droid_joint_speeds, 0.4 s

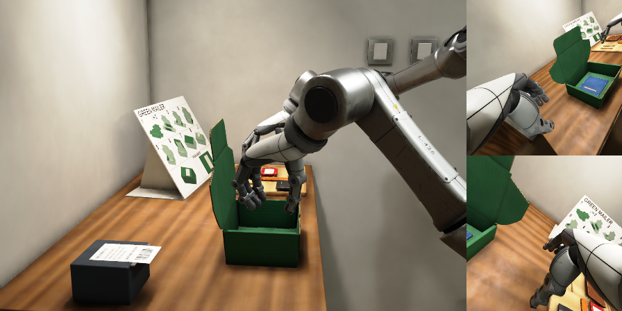R joints 38 59 -51 123 31 -77 69, 614 -261 135, 0 0 -100, 100 -4 0, 103, tips 9 -9 133, 25 107 136, 7 112 136, -11 113 132. L joints 19 36 6 124 61 -92 13, 574 302 203, -3 -27 -96, -91 41 -9, 40, tips 14 -22 134, 25 -79 135, 7 -79 135, -11 -79 131. Torso joints 778. Base. Camera 538 1118 463, 12 -97 -22, -99 -12 -1

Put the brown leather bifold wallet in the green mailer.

[-0.11, 0.35, 0.20, -0.47, 0.40, 0.60, -0.48, 0.01, 0.000, 0.000, 0.000, 0.000, 0.000, 0.000, 0.000, 0.000, 0.000, 0.000, 0.000, 0.000, 0.00, 0.00, 0.00, 0.00, 0.00, 0.00, 0.00, 0.61, 0.000, 0.000, 0.000, 0.000, 0.000, 0.000, 0.000, 0.000, 0.000, 0.000, 0.000, 0.000, 0.000, 0.000, 0.000, 0.000]
